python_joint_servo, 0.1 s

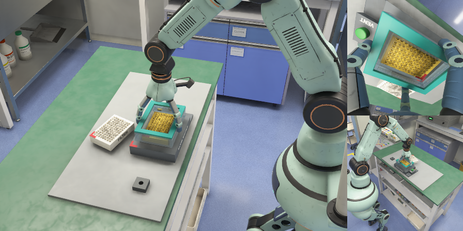R joints 5 20 111 1 40 -95, 441 -38 94, 1 0 -100, 2 100 0, 132, tips 0 -71 149, 66 37 148, -64 38 148. Torso joints 273. Base. Camera 137 881 901, 21 -74 -64, -96 -27 -1
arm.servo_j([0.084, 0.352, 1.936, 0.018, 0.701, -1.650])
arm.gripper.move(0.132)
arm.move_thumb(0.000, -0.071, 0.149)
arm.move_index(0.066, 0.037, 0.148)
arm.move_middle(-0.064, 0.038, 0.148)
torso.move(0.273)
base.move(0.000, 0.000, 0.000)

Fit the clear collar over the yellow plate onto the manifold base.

arm.servo_j([0.085, 0.365, 1.942, 0.021, 0.679, -1.653])
arm.gripper.move(0.117)
arm.move_thumb(0.000, -0.059, 0.151)
arm.move_index(0.036, 0.027, 0.152)
arm.move_middle(-0.036, 0.028, 0.152)
